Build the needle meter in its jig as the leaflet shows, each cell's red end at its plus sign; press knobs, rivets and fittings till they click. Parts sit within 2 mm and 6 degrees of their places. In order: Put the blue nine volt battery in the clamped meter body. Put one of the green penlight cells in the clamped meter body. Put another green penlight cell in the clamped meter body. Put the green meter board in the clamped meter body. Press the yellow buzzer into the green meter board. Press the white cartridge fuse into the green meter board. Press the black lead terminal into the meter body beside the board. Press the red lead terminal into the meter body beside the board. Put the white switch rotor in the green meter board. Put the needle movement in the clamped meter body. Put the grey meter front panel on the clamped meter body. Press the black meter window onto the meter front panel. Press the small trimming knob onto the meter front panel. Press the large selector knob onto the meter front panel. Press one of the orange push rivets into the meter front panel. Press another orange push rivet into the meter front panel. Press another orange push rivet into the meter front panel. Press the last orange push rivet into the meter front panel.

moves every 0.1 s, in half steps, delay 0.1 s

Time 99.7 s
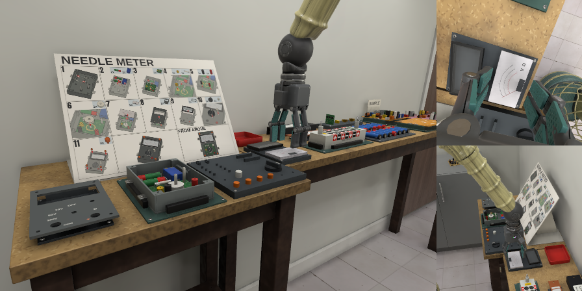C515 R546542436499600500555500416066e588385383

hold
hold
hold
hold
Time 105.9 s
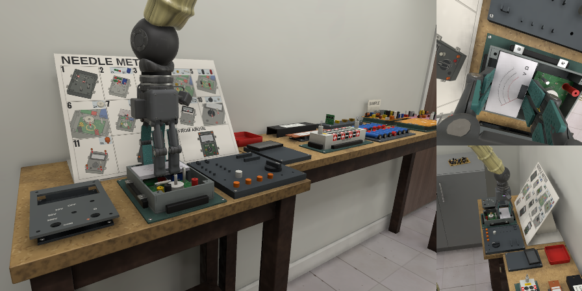C515 R469543385500600500555500417058e532390350

R500504500
hold
R500500500
hold
R500500498500500500540
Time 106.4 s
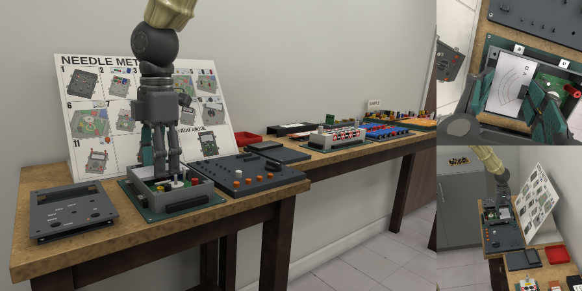C515 R469544385500600500555500417058e532390351

R500500500500500500540
R500500500500500500540
R495496505502500502531
hold
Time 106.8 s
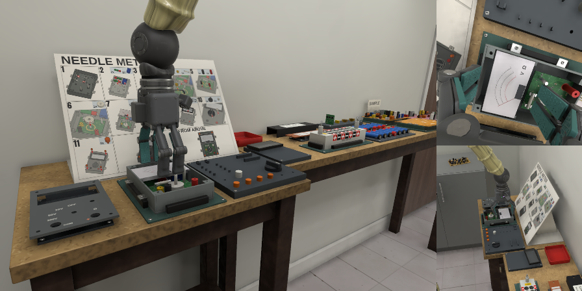C515 R469545385500600500555500417105e532391351

R500500500
hold
hold
R492486486
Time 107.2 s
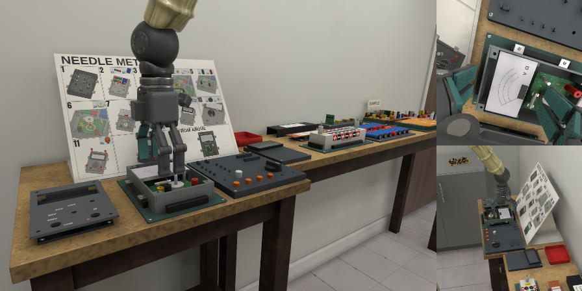C515 R469544385499600500555501417106e532390351

R481472470
R462470442
R445480419e478494443
R439490408e470502440
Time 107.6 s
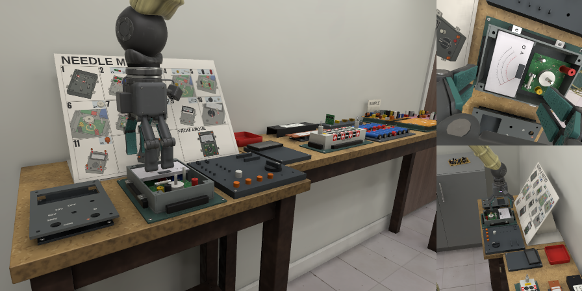C515 R463540376499600500555501417106e531388344

R438498405e467508437
R438506405e463514445
R441512410e467518468
R454522429e473520493
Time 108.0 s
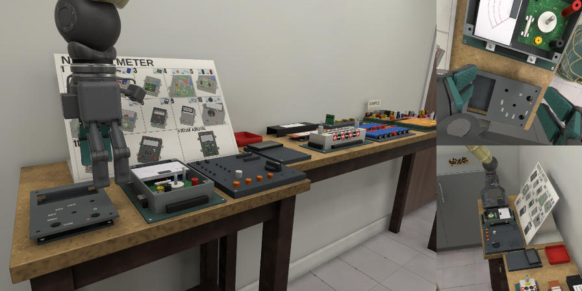C515 R450540356500600501555501417106e524390331

R468526452e479522513
R483526472e485520516
R492518488
R498510498
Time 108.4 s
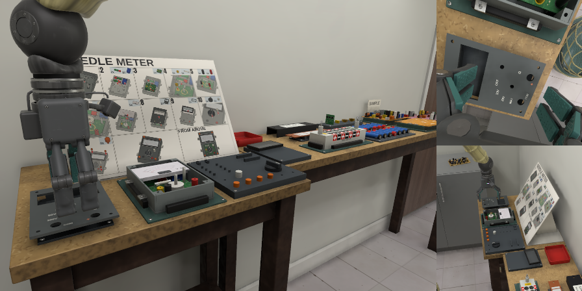C515 R443545347500600500555501417106e519394331

R500506500
hold
hold
R500500500500502500500
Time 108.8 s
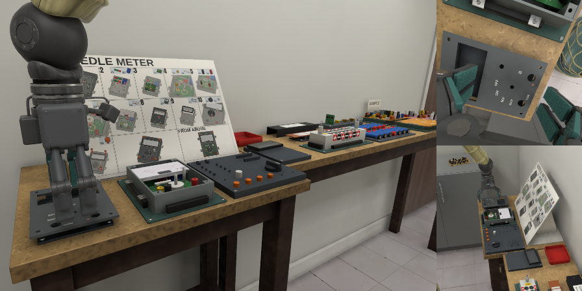C515 R443546346499600500555500417106e518395331

hold
hold
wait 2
R500510500
R500520498500498500500
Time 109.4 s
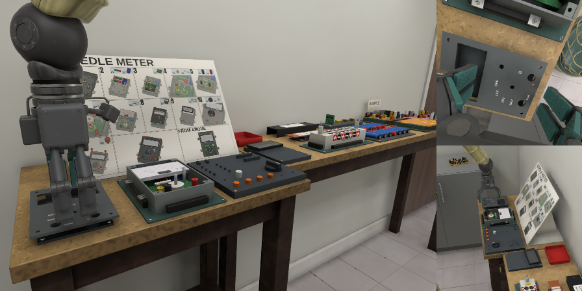C515 R443546346499600500555500416106e518395331

R500522498
R500514500
R500508500
R500504500
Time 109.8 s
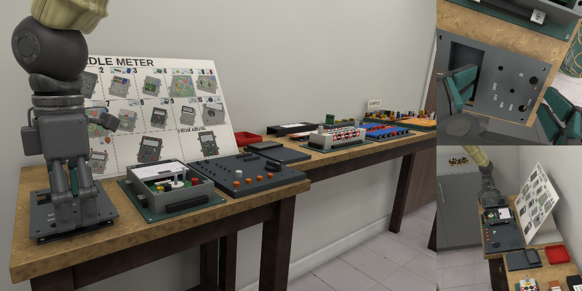C515 R443550346500600500555500417106e516398331

hold
hold
R500500500500500500484
hold
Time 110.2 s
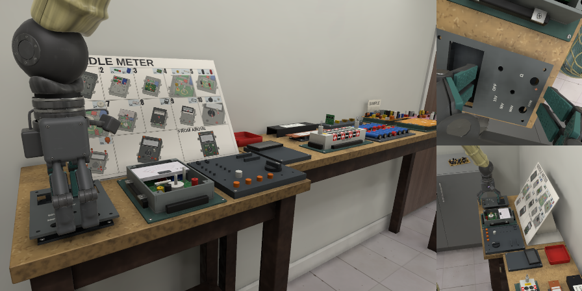C515 R443551346499600500555500417106e515398331

hold
hold
R502496500
R506478503500500500492
R513460508
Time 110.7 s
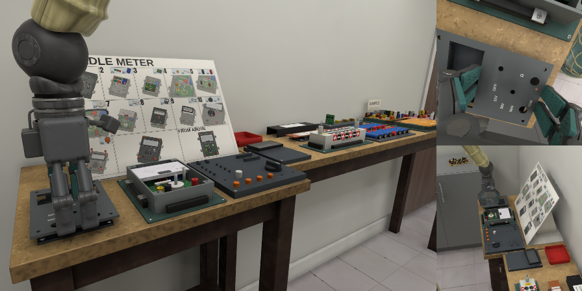C515 R443550346500600500555500417097e515398331

R537450523
R562454540e557456531
R580470553
R591486559
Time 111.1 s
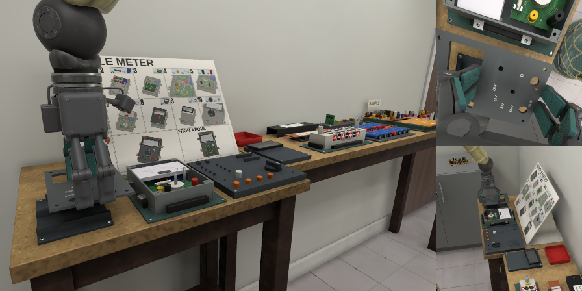C515 R451541351499600500555501417097e524390334

R591496559
R587500556e549480541
R571502547
R554502536
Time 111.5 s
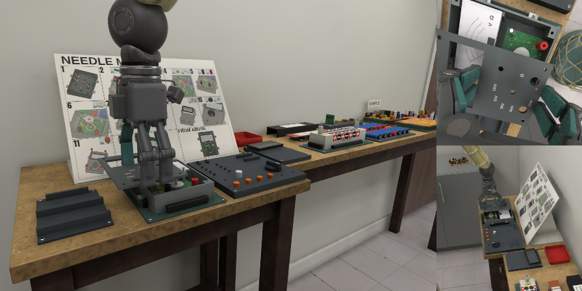C515 R470540364499600500555501417097e536384343

R533502520
R517502509
R507502505
R503502505
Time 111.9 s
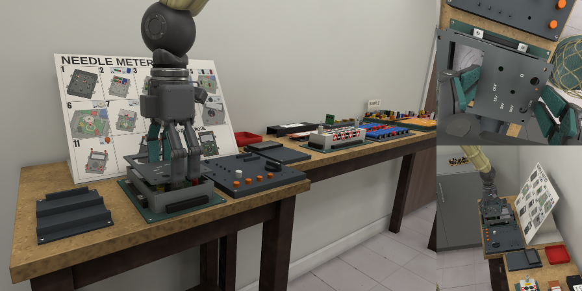C515 R478540369499600500555501417097e540383347

R502502502
hold
hold
R500502498
R500506498500502500500
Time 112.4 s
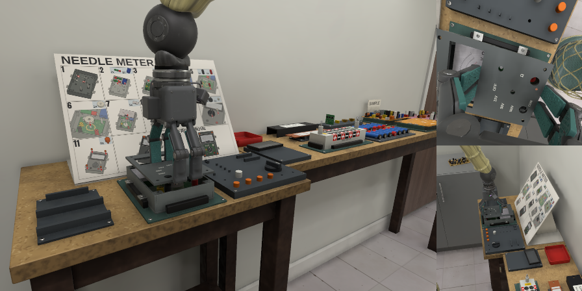C515 R479541370499600500555501417097e540383347

R500510498
R500510500
R500506500
hold
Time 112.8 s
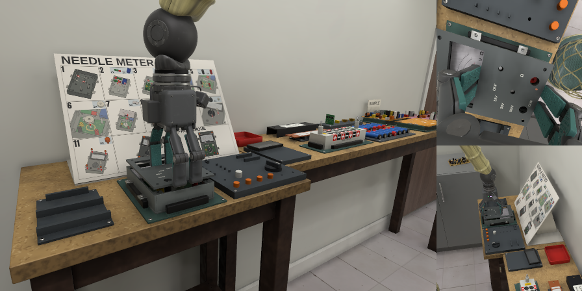C515 R479543370499600500555501416097e539384347

hold
R498508500
R498516500
R498514500500498500500
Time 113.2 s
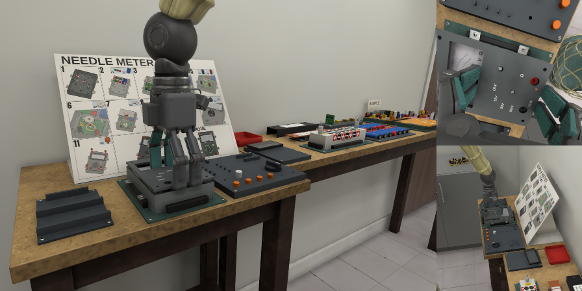C515 R478544370500600500555500416097e538384347

hold
hold
hold
R500502500500500500510
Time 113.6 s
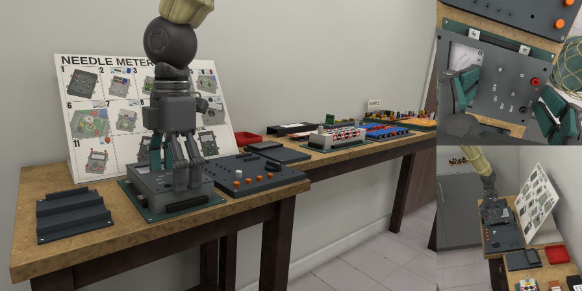C515 R478545370499600500555501417097e537385348

R500502498500500500504
hold
hold
R500494500
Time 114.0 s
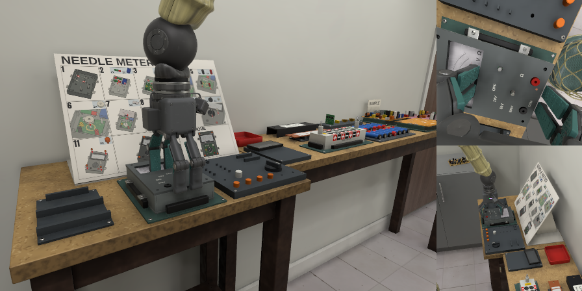C515 R478546370499600500555501417101e537385348

R500486500
R500482500
R500482500
R500486500
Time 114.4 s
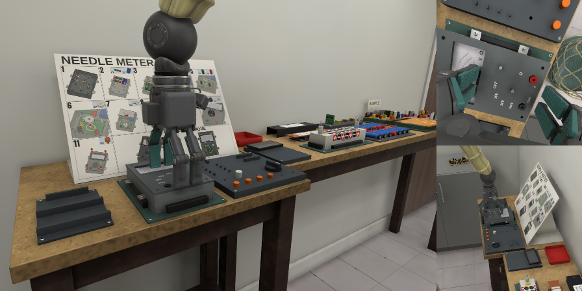C515 R478543370499600500555501417101e539384347

hold
hold
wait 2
R510490514500500500463e520494516
R523480531e534490524
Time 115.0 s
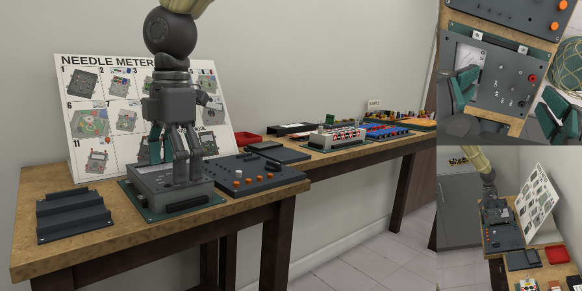C515 R478542370499600500555501417101e540383346

R541480554
R552486572500498500500
R560492582
R564496587500498500500e554500559
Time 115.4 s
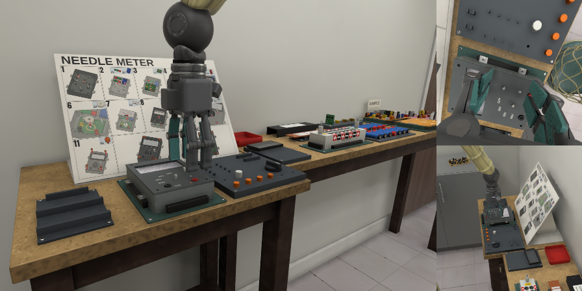C515 R486538380499600500556501417064e548381353

R564500587500498500500e554504561
R562500584500498498500e551506554
R562500584500498498500
R562498586
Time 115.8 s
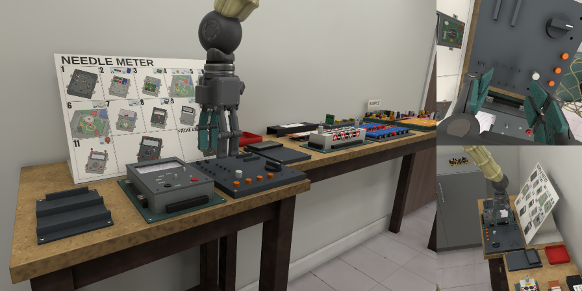C515 R500538399499600500557500418064e561382366

R562500586500498500500
R562500586e553512546
R562500586502498498500e555514544
R560498586502498498500
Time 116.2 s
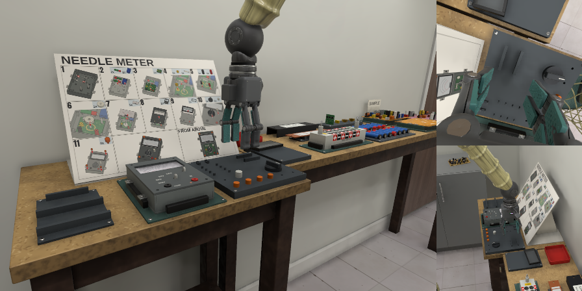C515 R513538418499600499558500419064e573384377

R560498586502496498500
R555498589
R549500588500498500500e547526543
R542504585e545530545
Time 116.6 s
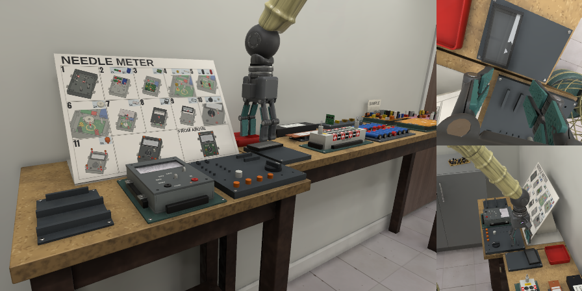C515 R526537437499600500560500420064e584388386

R532514569e524528537
R518522544502498498500e505524527
R507520519
R501514506
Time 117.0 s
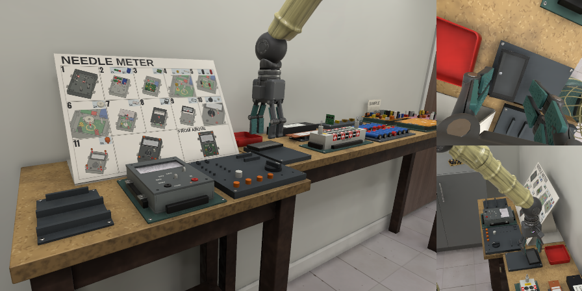C515 R533540452499600499561500420064e591394395

R500508500
hold
hold
R498500500
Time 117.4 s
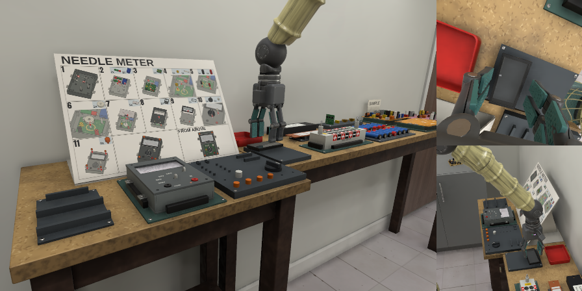C515 R534543453500600500561500421064e590395396

hold
hold
R500510498500502500500
R500522498
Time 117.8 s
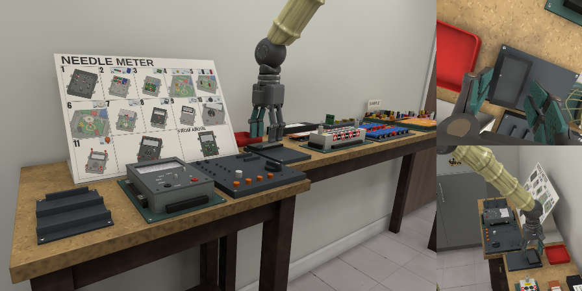C515 R533543453500600500561500421064e590396396

R500524498
R500516500
R500508498
hold
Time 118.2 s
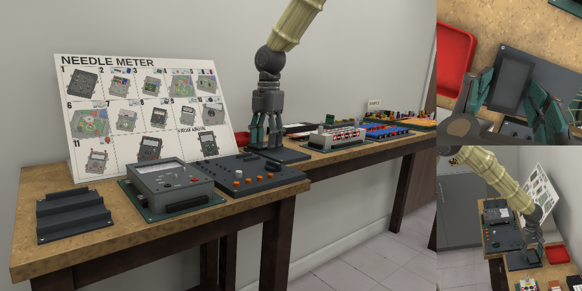C515 R534547453500600500560500420064e588398397

hold
hold
R500500500502502502481
hold
R500500498500500500500
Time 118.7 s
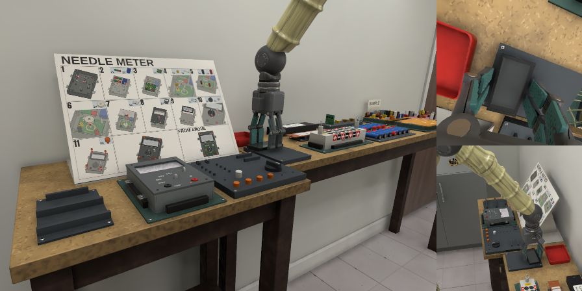C515 R533548453499600500560501420064e588398397

hold
R498496498
R499478496
R496460491
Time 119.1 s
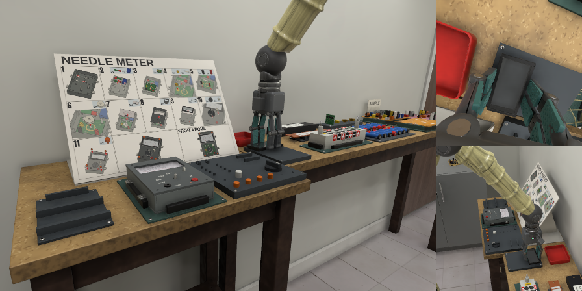C515 R533548453499600500560501420053e588398397

R489454472e509470471
R479460449e499466463
R464476429e477468459
R448490417500502500500e456474460
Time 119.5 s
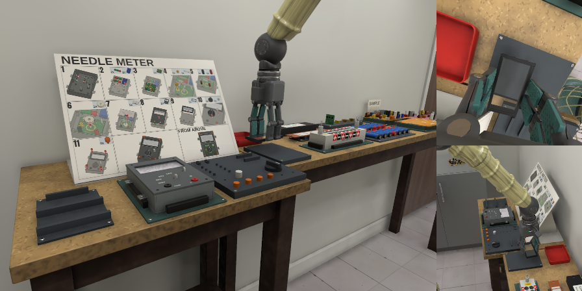C515 R531539447499600501560501420053e589392391

R434498417e444482461
R427500420498502500500e439488465
R424500423498502500500e439492467
R422500427e439494467
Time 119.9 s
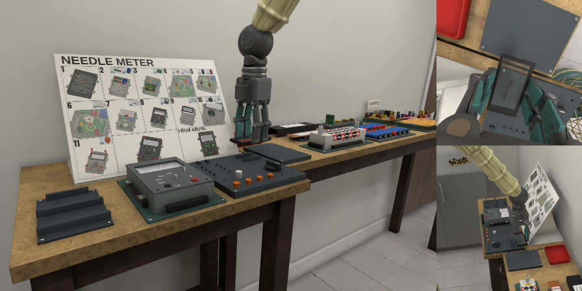C515 R518538430500600501559501419053e577387382

R419500429500502502500e439496465
R419500429e440498463
R421498429498502500500e442500461
R421498429498502500500e442502461
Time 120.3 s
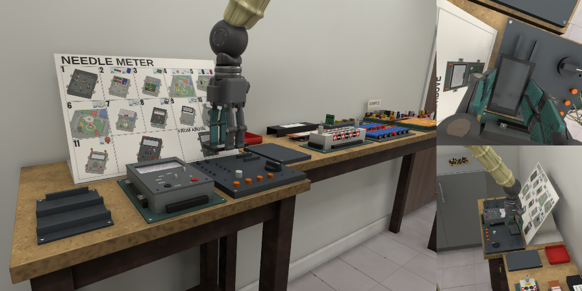C515 R501538414499600501558501418053e563386374

R419500429500502502500e444502459
R419500429500502502500e445504458
R421498429e447506458
R427498434500502500500e452506461
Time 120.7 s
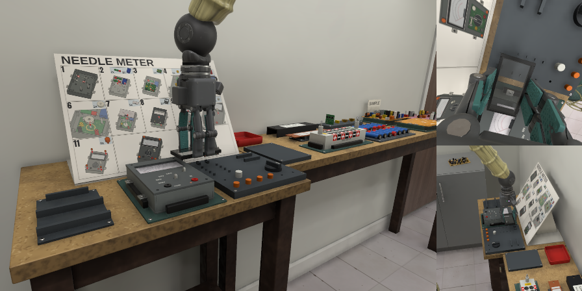C515 R484538399500600500556501417053e550386364

R442500447e461506469
R458500462500502502500e473506479
R474498477e486504487
R486498487e493502495
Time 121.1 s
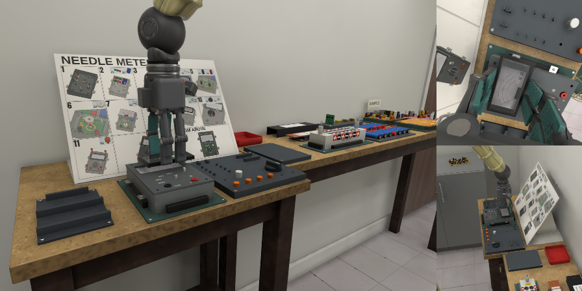C515 R471538387500600500555500417053e541387357

R493498495e496502497
R494500497
hold
hold
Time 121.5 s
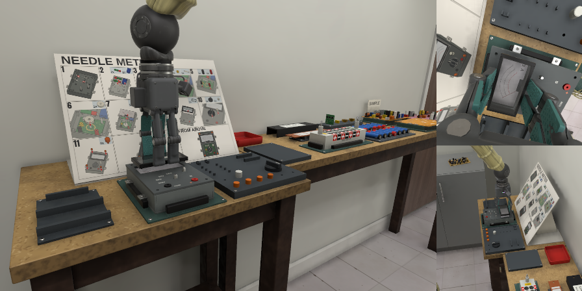C515 R469538385499600500555501417053e539388356

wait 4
R502500500
hold
hold
hold
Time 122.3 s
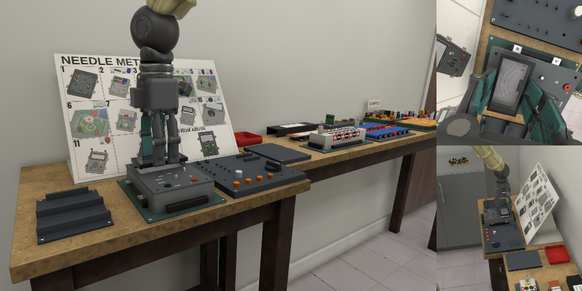C515 R469538385499600500555501417053e539388356

R498504500
R498510500498500500500
R498512498
R500512498
hold
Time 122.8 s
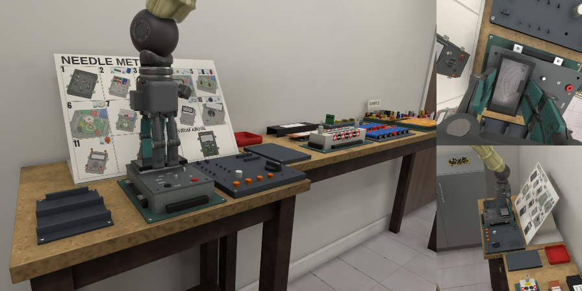C515 R468540385499600499555500416053e539389357

R500502500
hold
hold
hold
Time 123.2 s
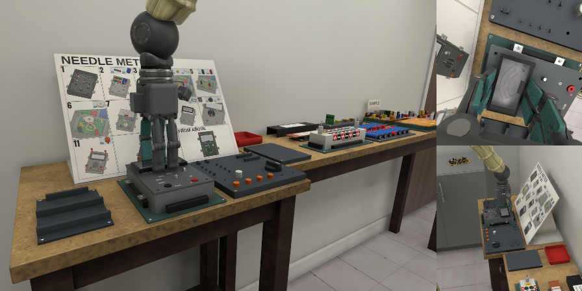C515 R468541385499600500555500417053e538389357

R500510500
R502520500
R502528500
R502536500498502500500
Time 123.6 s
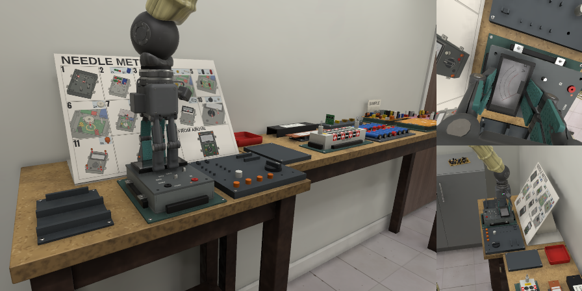C515 R468541385499600500555501417053e538389356

R502538500
R502534500
R502520500
R502504500
